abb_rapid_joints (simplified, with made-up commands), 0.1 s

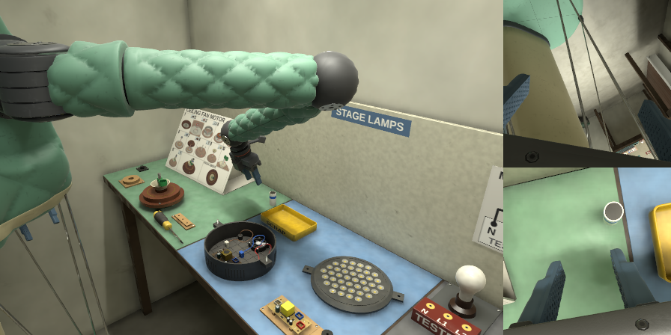R joints 88 54 -119 114 51 -64 -84, 717 -303 111, 35 -13 -93, -35 -94 0, 47. L joints -42 34 6 131 71 -85 42, 244 277 -7, -16 -65 -74, 51 -70 50, 110. Torso joints 868. Base. Camera -296 -895 679, 79 46 -41, 50 -87 -2
T_ROB_R: MoveAbsJ [88.4,53.5,-118.8,114.4,50.7,-63.6,-84.0], v10, fine, tool0;
T_ROB_R: g_MoveTo 47.1;
T_ROB_L: MoveAbsJ [-42.5,33.5,6.2,131.5,70.8,-84.8,41.6], v10, fine, tool0;
T_ROB_L: g_MoveTo 110.0;
Set_torso [868.3];
Set_base [0.0,0.0,0.0];

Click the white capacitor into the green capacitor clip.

T_ROB_R: MoveAbsJ [88.4,55.2,-120.0,110.3,53.3,-59.4,-89.2], v300, fine, tool0;
T_ROB_L: MoveAbsJ [-42.4,33.5,6.1,131.3,70.8,-84.7,41.4], v10, fine, tool0;
Set_torso [870.0];
